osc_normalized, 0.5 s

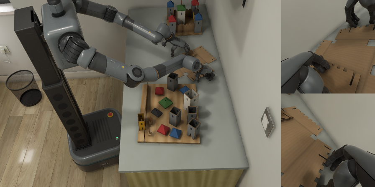R 744 -236 16, 0 0 -100, 98 19 0, 46, tips 17 16 124, 26 78 125, 6 78 124, -15 79 121. L 694 5 25, 1 -1 -100, -95 32 -2, 76, tips 17 0 123, 28 -92 124, 6 -93 125, -17 -94 121. Base. Camera 155 -1202 1232, 13 63 -77, 95 -29 -8

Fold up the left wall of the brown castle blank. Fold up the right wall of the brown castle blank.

[0.000, 0.000, 0.000, 0.000, 0.000, 0.000, 0.03, -0.001, -0.008, 0.000, 0.000, 0.000, 0.000, 0.000, 0.000, 0.000, 0.000, 0.000, 0.000, -0.047, 0.236, 0.153, 0.000, 0.000, 0.000, -0.58, 0.000, 0.000, 0.000, 0.000, 0.000, 0.000, 0.000, 0.000, 0.000, 0.000, 0.000, 0.000, 0.000, 0.000, 0.000]
